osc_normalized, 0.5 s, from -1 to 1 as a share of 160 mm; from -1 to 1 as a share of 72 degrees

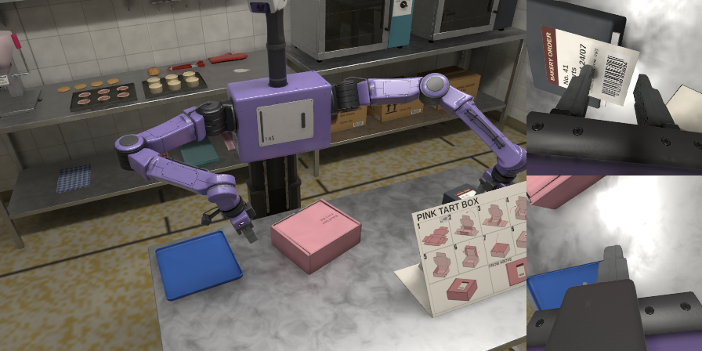R 427 -203 1010, -2 34 -94, 100 7 0, 0. L 407 630 928, -26 -6 -96, 94 22 -26, 52. Base. Camera 1381 -351 1838, -83 17 -54, 24 97 -7

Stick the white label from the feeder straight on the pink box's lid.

[0.000, 0.000, 0.000, 0.000, 0.000, 0.000, 1.00, -0.059, -0.011, 0.020, 0.000, 0.000, 0.000, -0.11, 0.000, 0.000, 0.000]
